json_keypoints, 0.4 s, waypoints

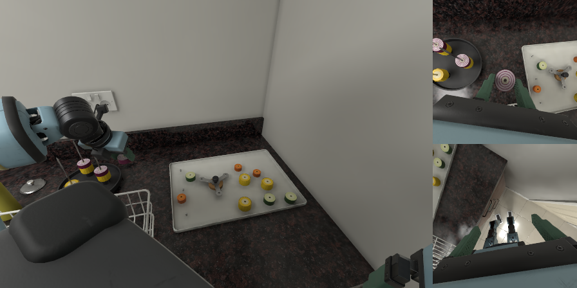R 263 -111 271, 16 0 -99, 0 -100 0, 110. L 301 561 186, 43 23 -87, 48 -88 0, 42. Base. Head 35 34. Camera 77 51 554, 68 47 -56, 57 -82 0
{"right": {"points": [243.5, -111.2, 389.2, 263.1, -46.3, 270.8, 263.1, -176.3, 270.9]}, "left": {"points": [249.9, 533.3, 290.9, 316.3, 533.7, 186.2, 286.6, 588.4, 186.1]}, "base": [0.0, 0.0, 0.000], "head": [0.609, 0.595]}

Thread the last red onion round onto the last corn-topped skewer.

{"right": {"points": [243.3, -111.3, 389.3, 263.0, -46.4, 270.8, 262.9, -176.4, 271.0]}, "left": {"points": [185.0, 597.5, 312.0, 248.3, 609.5, 207.3, 217.6, 652.5, 207.1]}, "base": [0.1, -0.1, 0.000], "head": [0.608, 0.595]}
